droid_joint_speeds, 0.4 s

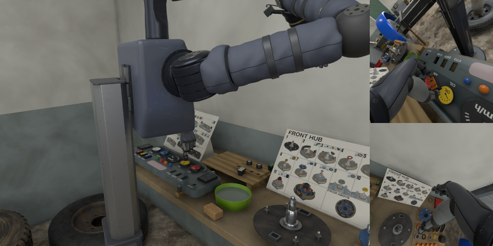R joints 110 47 -74 115 80 -98 66, 490 -165 1439, 0 0 -100, 100 0 0, 96, tips 15 -12 123, 21 106 124, 4 106 125, -13 107 122, -28 104 102. L joints -13 70 -19 104 101 -67 -101, 284 349 981, 1 0 -100, 28 96 0, 23, tips 15 -20 124, 14 -71 125, 6 -45 63, -10 -43 56, -22 -41 51. Torso joints 932. Base. Camera -215 -793 1492, 39 88 -27, 91 -41 -3

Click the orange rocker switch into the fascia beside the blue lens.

[0.00, 0.00, 0.00, 0.00, 0.00, 0.00, 0.00, 0.00, 0.000, 0.000, 0.000, 0.000, 0.000, 0.000, 0.000, 0.000, 0.000, 0.000, 0.000, 0.000, 0.000, 0.000, 0.000, 0.28, -0.09, -0.33, 0.20, -0.38, -0.61, -0.61, 0.91, 0.000, 0.000, 0.000, 0.000, 0.000, 0.000, 0.000, 0.000, 0.000, 0.000, 0.000, 0.000, 0.000, 0.000, 0.000, 0.000, 0.000, 0.000, 0.000]
